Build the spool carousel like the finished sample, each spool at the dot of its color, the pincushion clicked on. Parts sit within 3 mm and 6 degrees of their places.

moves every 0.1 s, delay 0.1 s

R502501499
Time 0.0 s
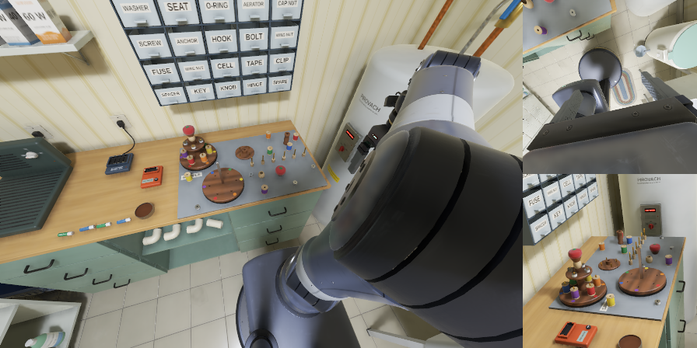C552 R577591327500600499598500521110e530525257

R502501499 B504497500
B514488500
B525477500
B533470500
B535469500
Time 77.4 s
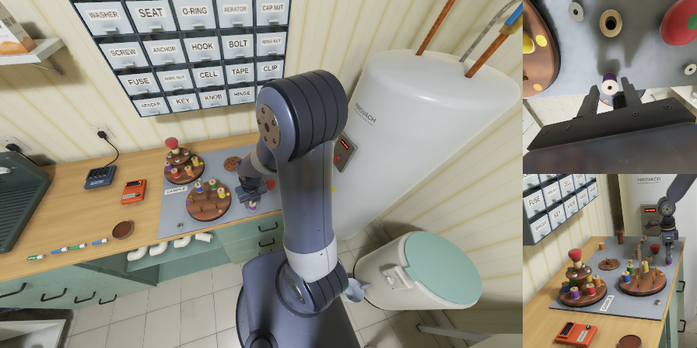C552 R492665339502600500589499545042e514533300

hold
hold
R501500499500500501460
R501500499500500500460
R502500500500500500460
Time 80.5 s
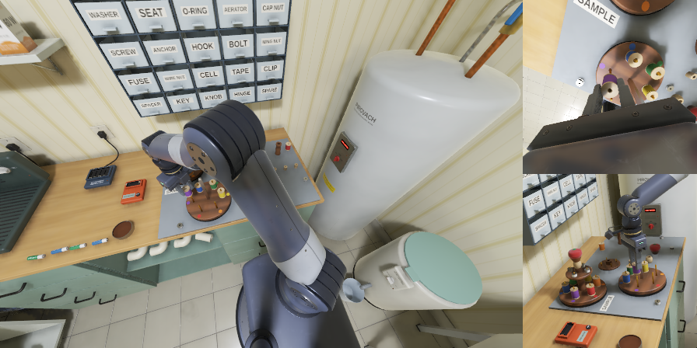C552 R429645343502600500550500587029e489543298

R502500499500500501500
hold
hold
R502503499
R502506499
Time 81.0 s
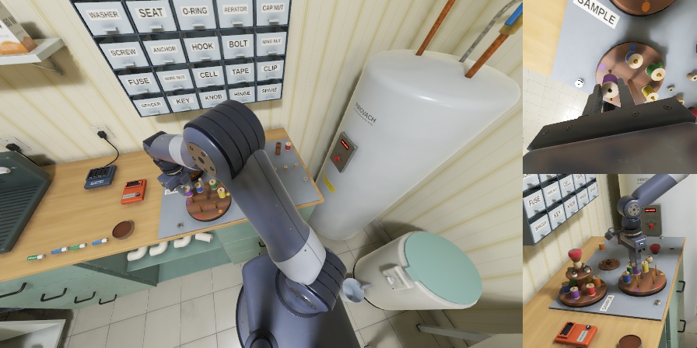C552 R429646343501600500550500587029e489543299

R502508499
R502509499
R502513500
R501517500
R501520499
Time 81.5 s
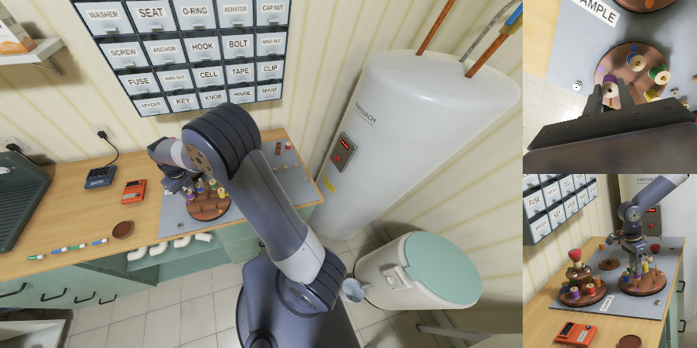C552 R429652344501600499550500587029e488545300

R501522499
R502517499
R502512499
R501505499
hold
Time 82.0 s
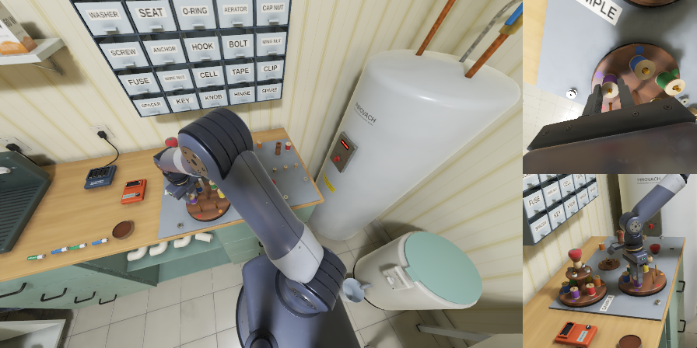C552 R429661343501600499550500587029e484548302

R501500499
hold
R501500499500500501513
hold
hold
hold
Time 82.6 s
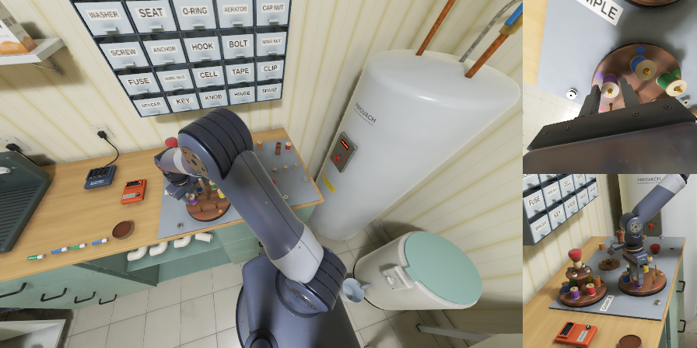C552 R429661343500600499550500587042e484548303

R502498499
R502490499
R502481500
R506472507
R512468516
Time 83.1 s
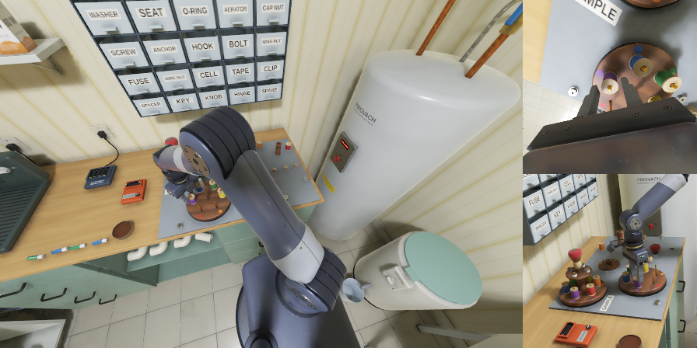C552 R429657343500600499550500587042e486547301

R520471526501501500500
R527477533501502500500
R531482536501504501500
R534487536501505501500
R536490536501505501500
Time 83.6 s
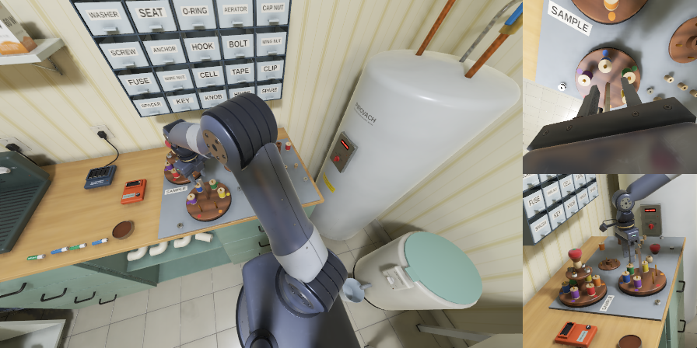C552 R440643358499600500553500585042e495542304

R537492536501505501500
R538494534501506501500
R540496533502506501500
R541497533502506502500
R541497533502507502500
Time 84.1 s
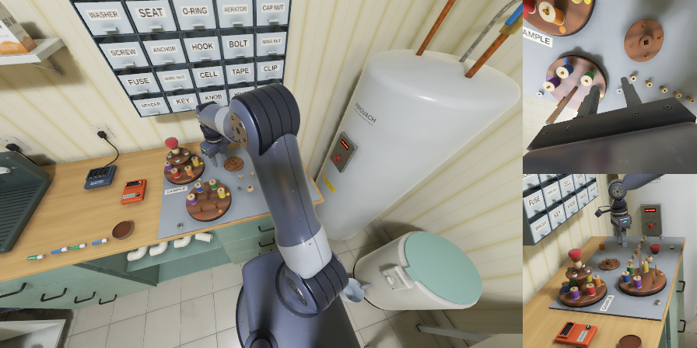C552 R459639378497600502561500579042e504542311

R541499532502507501500
R542500531502507501500
R542500530502507502500
R543501530502507502500
R544502529502506501500
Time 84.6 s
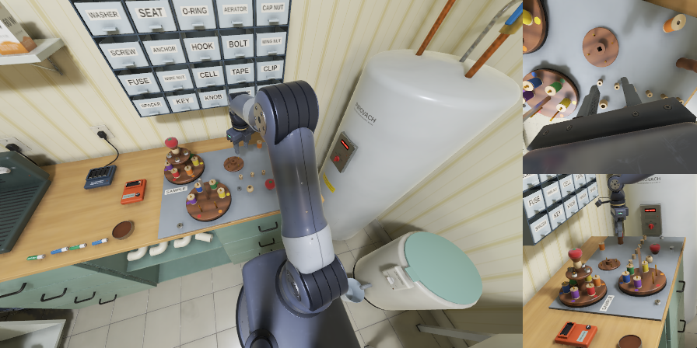C552 R481639395494600506571500570042e514544318

R544502529502507501500
R543504528502507501500
R544505527503507501500
R545506527503506501500
R544506527502506501500
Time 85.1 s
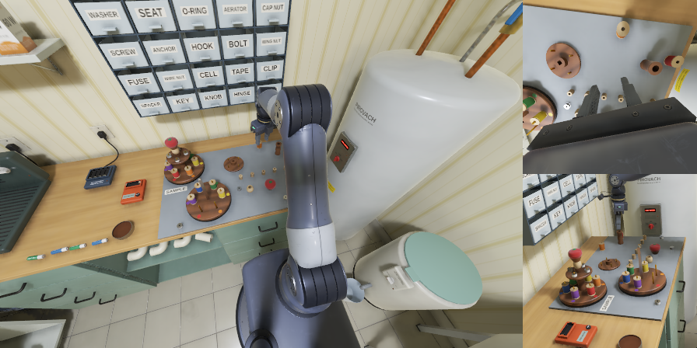C552 R504641411493599510579500561042e523548327

R544508526502506501500
R544510525502506501500
R544514525502506501500
R541519524502505501500
R533525520502505501500
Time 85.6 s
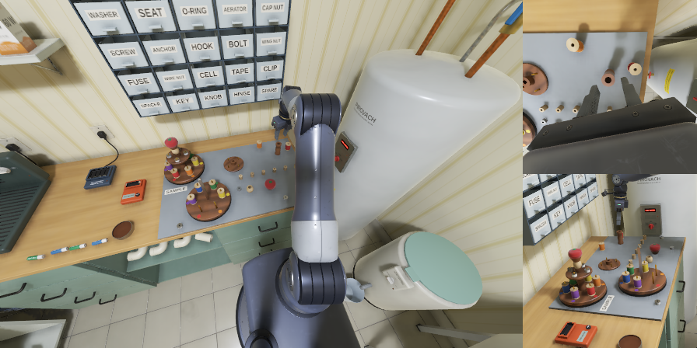C552 R528646426492599514586500552042e534558336

R525529515502504500500
R514526508502503500500
R506519503
R502511500501501500500
hold
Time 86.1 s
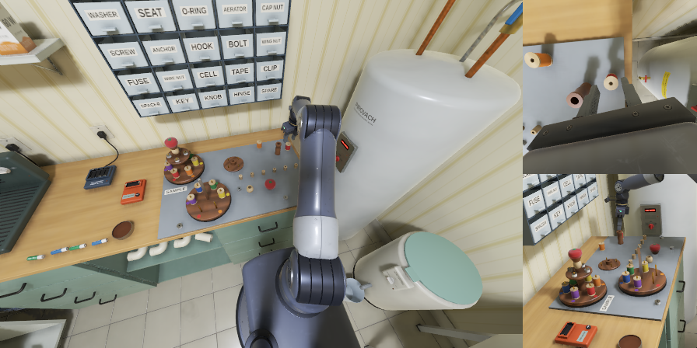C552 R539659433492598517589500546042e539568343

hold
hold
R501510498
R501519498
R502520498
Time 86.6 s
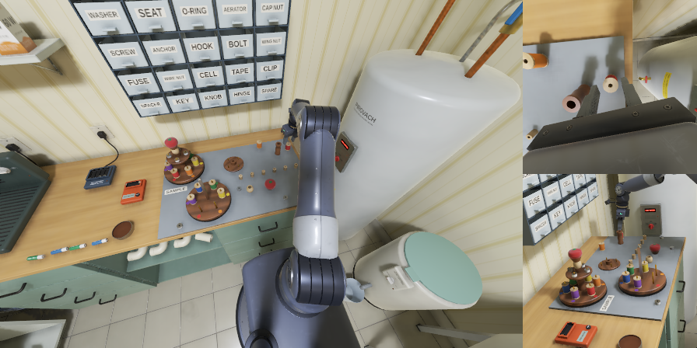C552 R539663433492598517589499546042e539569344

R502514498
R501507499500500501500
hold
hold
hold
R501500499500500500460
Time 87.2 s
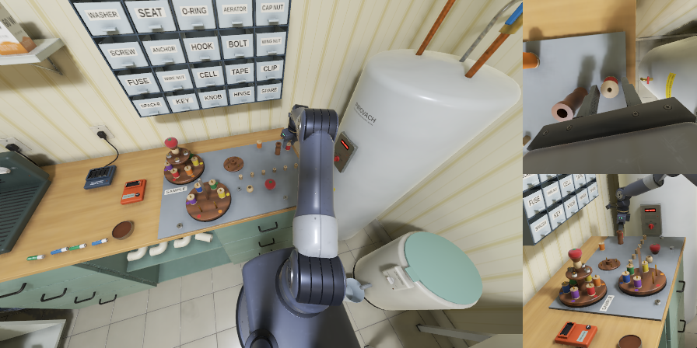C552 R539668433491598517589500546042e539572345

R501500499500500500460
R501500499500500500462
hold
hold
hold
R501495498
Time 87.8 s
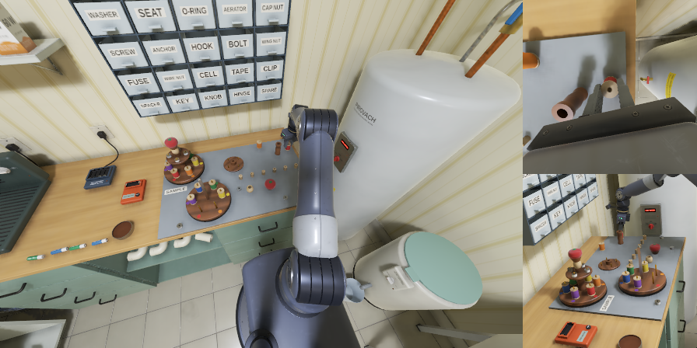C552 R539668433492598517589500546028e539572345

R501486498
R499474497500501500500
R496463494
R492457488500501500500
R487456482500502500500
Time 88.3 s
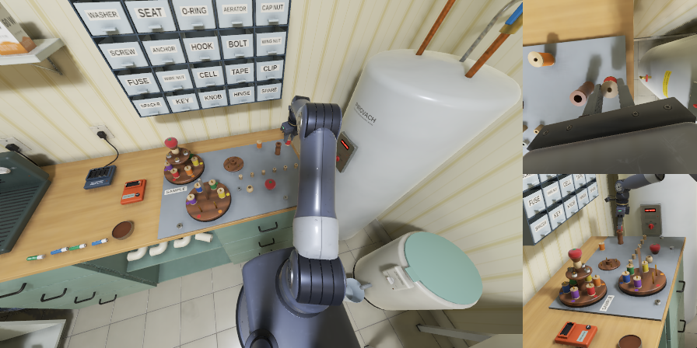C552 R537657432492598517589499545028e538566342

R481458476500502500500
R477463470
R475469465499502501500
R473474462
R472480460500502500500
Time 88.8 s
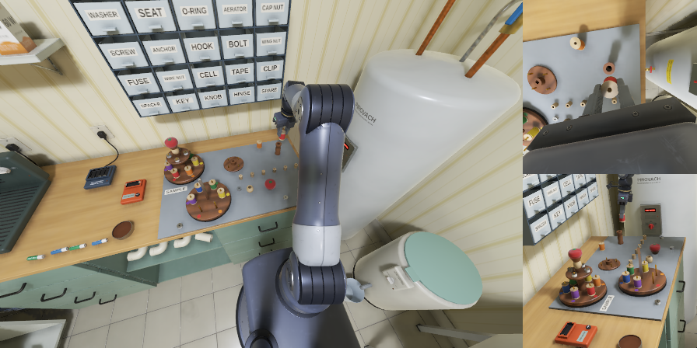C552 R525635417492598518591500541028e533548327

R470484459500502500500
R469488458500502500500
R469491458499502501500
R469494457499502501500
R468497458500502500500
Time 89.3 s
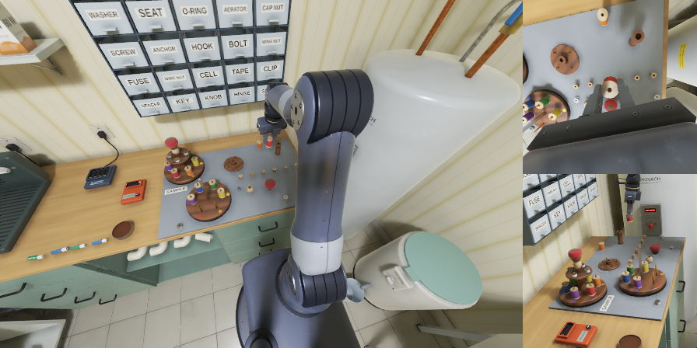C552 R508627395493598518593500538028e527535308

R467499458500502500500
R466500458500503501500
R467502459
R466504460499502501500
R465506461499502500500
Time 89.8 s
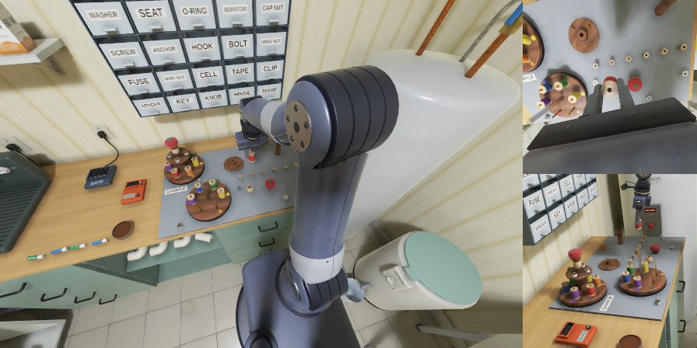C552 R489627373494598519594499534028e523529292

R465507462500502500500
R464508462500502501500
R464509464499502501500
R463511465499502501500
R462513466
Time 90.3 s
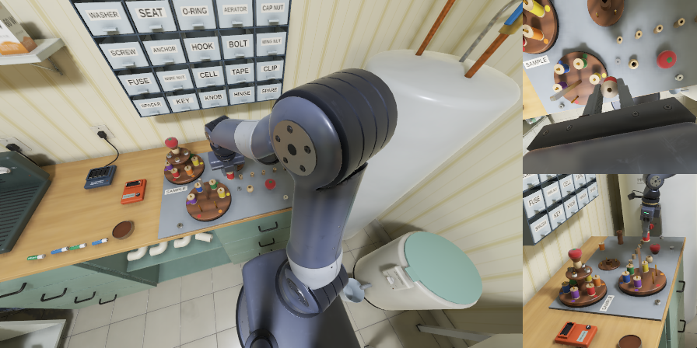C552 R469632353495598519595499530028e519528285

R461514467500502500500
R461515470
R461517472500501501500
R464517476500501501500
R471516482500501501500
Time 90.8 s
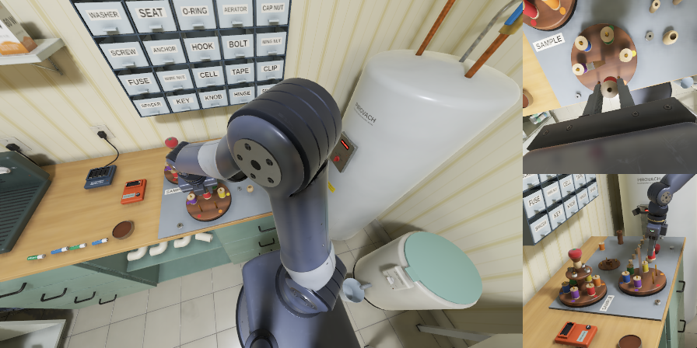C552 R448640337496598519596499527028e508530285

R481515488
R490510494
hold
hold
hold
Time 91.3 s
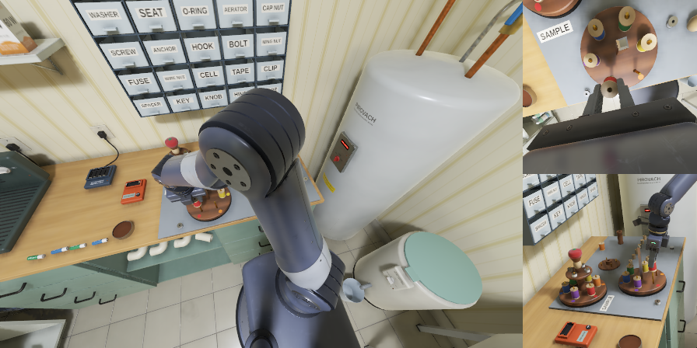C552 R440646333495598519596499527028e500533286

hold
R502503500
R502506500499500500500
R502508500
R501509500
R501514499
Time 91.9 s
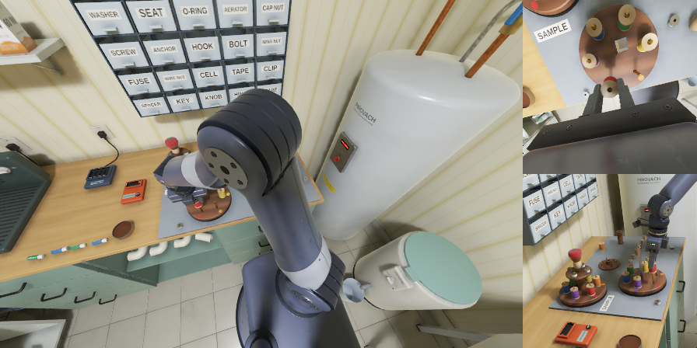C552 R440648333495598518596500527028e499534287

R501518499
R501520499
R501521499
R501517499
R502512499
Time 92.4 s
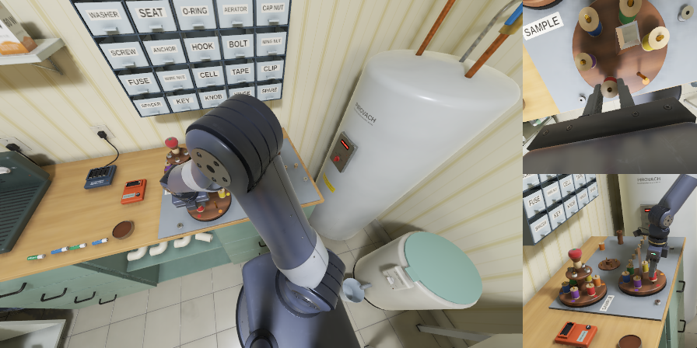C552 R440656333496598518596499527028e494537290

R502506499
hold
hold
R501500499500500499514
hold
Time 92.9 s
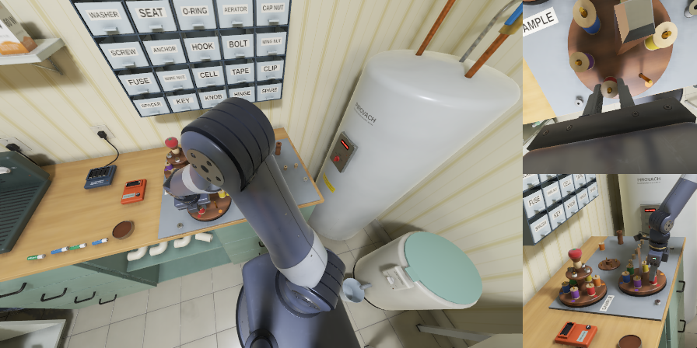C552 R440661333496598518596499527028e492538291

hold
hold
R502498500
R502490499
R503481499
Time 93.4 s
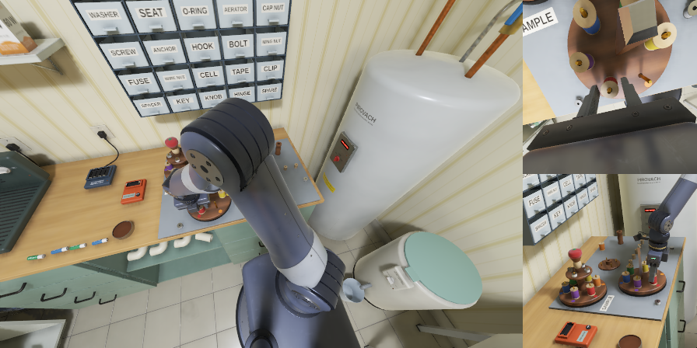C552 R440660333497598518596498527042e492539291

R512473502
R524470507
R535475515501501501500
R541482524502501501500
R542489532503501500500
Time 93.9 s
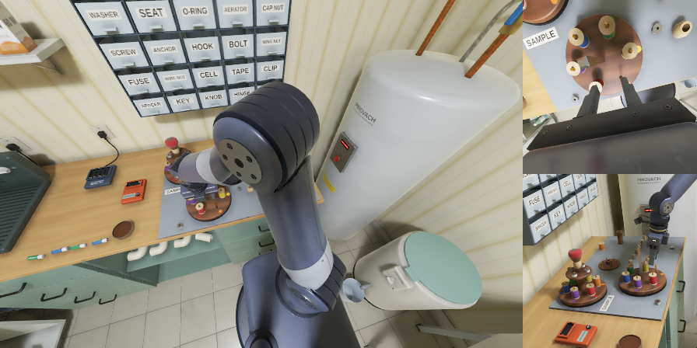C552 R449648337496598519597499526042e504532287

R540493537504501500500
R536497540504500501500
R534499543504500501500
R532500546504501500500
R529501548504501500500
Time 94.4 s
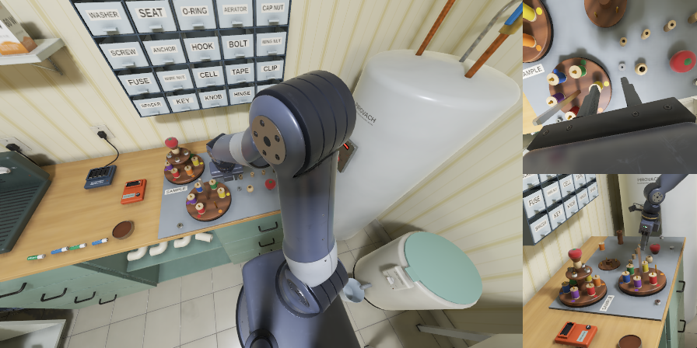C552 R470644359494597525597499525042e513530291

R526503548505501501500
R525504549505501501500
R524505551505501501500
R522506551505501501500
R520507550505501501500
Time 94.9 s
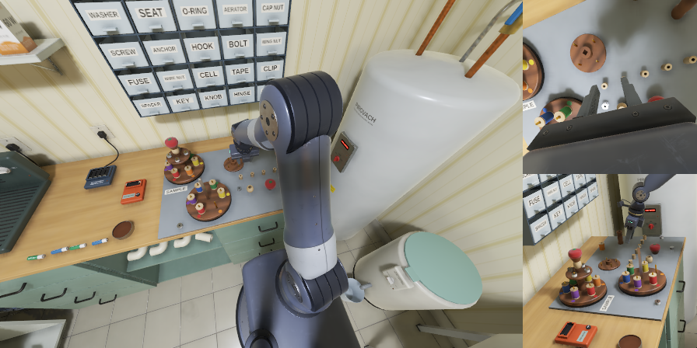C552 R484647386493594532597499523042e516535305

R519508551505501501500
R518509551505501501500
R517510551505501501500
R516511551504501501500
R514512550504501501500
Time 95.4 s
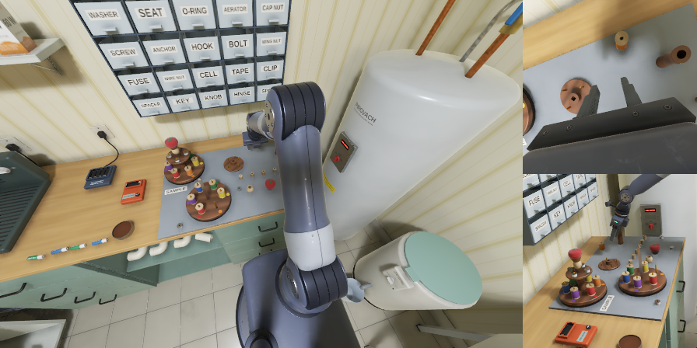C552 R493652414492591540598499522042e517545322

R512513547504500501500
R510513541503500500500
R508512530502501500500
R505509519502501501500
R502504508
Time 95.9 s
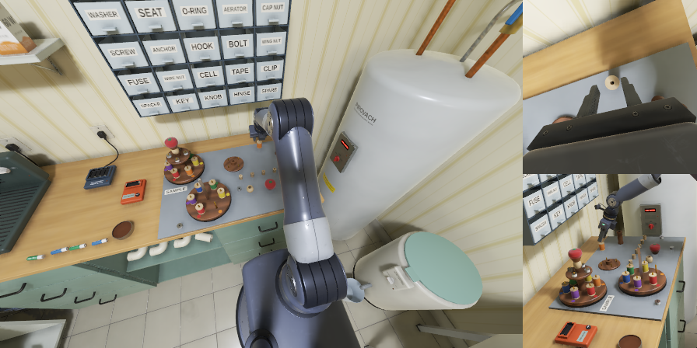C552 R498659436492590544598499521042e519560337

R501501501501500500500
hold
R501500499
R501502499
R501511499
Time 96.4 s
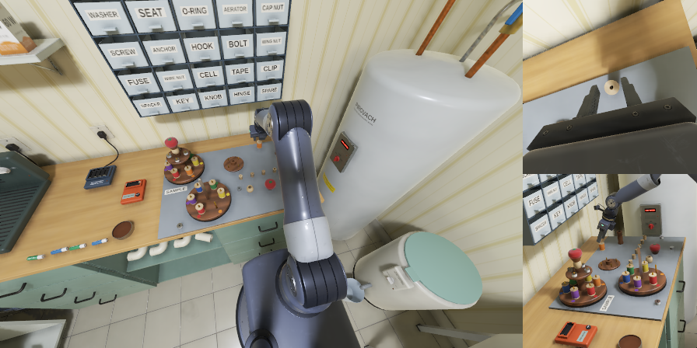C552 R498660438492589545598499521042e519562338

R501519499500499500500
R502520499
R502515499
hold
R501502498
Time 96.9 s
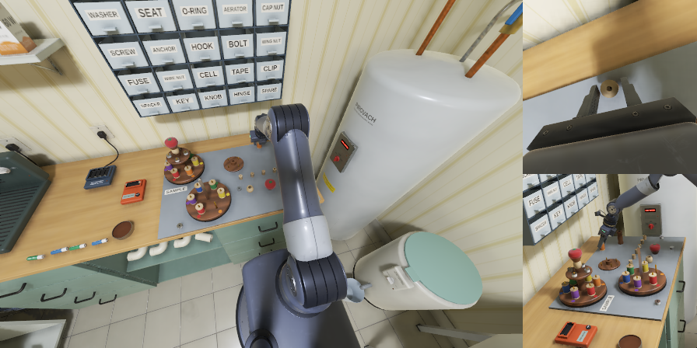C552 R499668437491589545598499521042e518566341

hold
hold
R501499500500500501460
R501499499500500501460
R502500499500500500460
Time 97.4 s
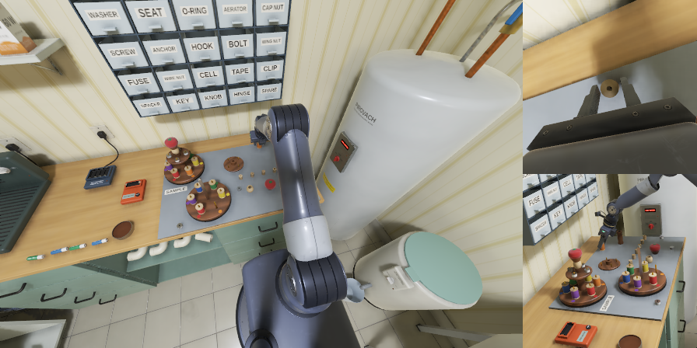C552 R498668437491589545598500521036e519566341

hold
R501500499
hold
R501499498
R499494494
R495488489
R490485478
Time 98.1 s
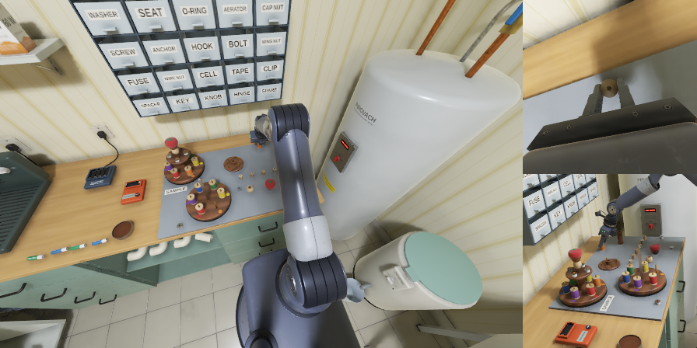C552 R498667436491589545598499521028e518565340

R486486467
R483486459
R481486456500499500500
R481485454
R482486453
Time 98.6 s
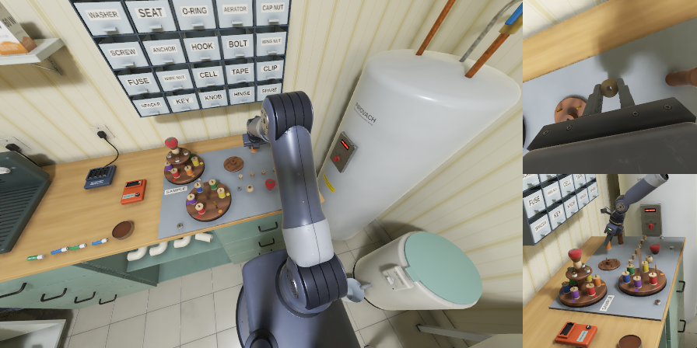C552 R491660422491589545598499521028e515552329

R483486454
R483486454499499500500
R483487454
R482488453
R482488453500499501500
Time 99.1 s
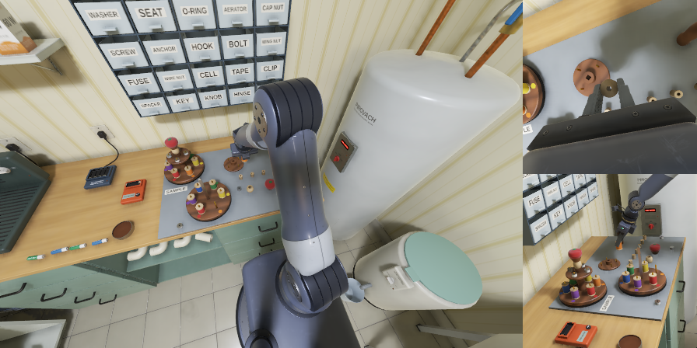C552 R480652395491589545597499523028e512540311

R483489454
R482490453499499500500
R482491453499499500500
R482492453
R482493453
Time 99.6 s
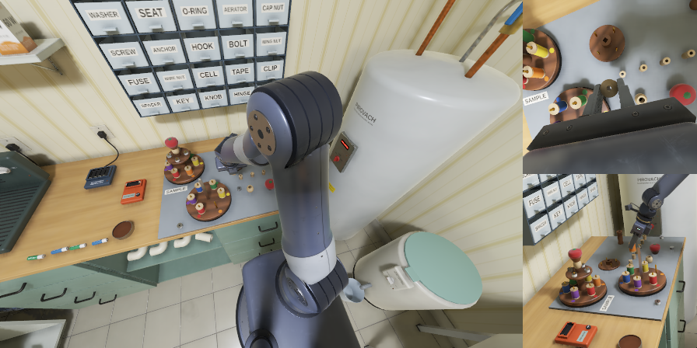C552 R469646370490589544597499524028e512532295

R481495454499499500500
R481497454
R482500456
R484503462500499501500
R487506472
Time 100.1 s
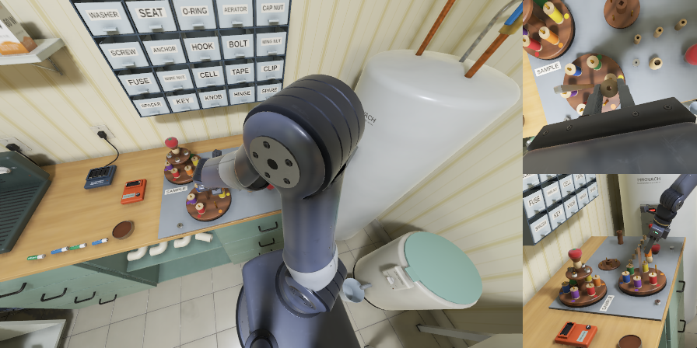C552 R459643346490589544597499525028e513528283

R493507482
R497505491
hold
hold
hold
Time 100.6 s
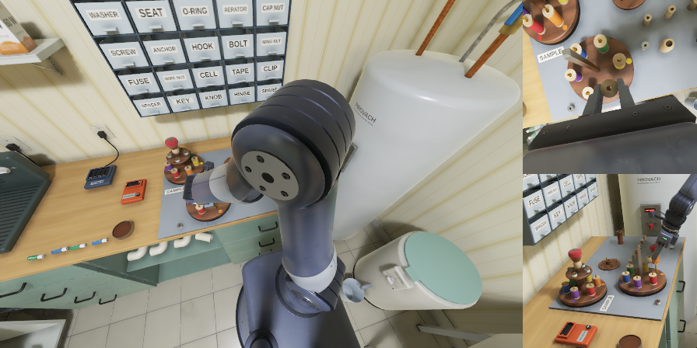C552 R454646337489589544597499526028e510529281

R501502499
R501505499
R501508500
R501510500
R501514499
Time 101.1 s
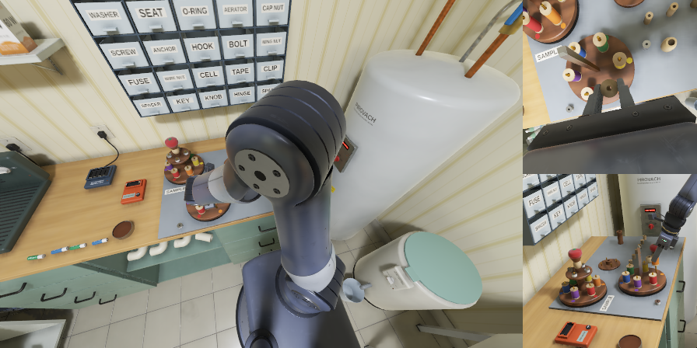C552 R454648337489589544597499526028e509529282

R502518499
R502521499
R502522499
R501518499
R501511499
